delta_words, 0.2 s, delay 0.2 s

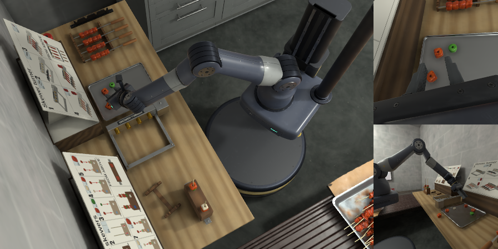R -288 1516 783, -53 68 52, 70 0 71, 37. Base. Camera 1621, 1 92 39, 100 -2 0

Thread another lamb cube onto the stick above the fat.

R left 24 down 47 away 24 cw 1 tipleft 1 B500500500
